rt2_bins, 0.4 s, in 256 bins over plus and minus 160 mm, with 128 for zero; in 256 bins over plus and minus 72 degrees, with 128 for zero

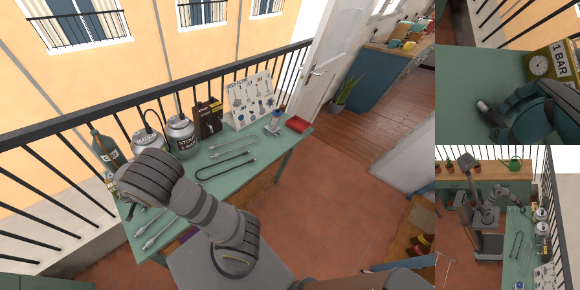R 442 179 788, -12 -31 -94, 87 43 -26, 24, tips 13 21 104, 18 56 105, 3 58 105. Base. Camera 3 111 1491, 54 -42 -73, -61 -79 0

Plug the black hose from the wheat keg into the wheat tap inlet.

0 128 127 123 128 128 128 215 128 132 128 128 123 128 128 124 128 128 128 128
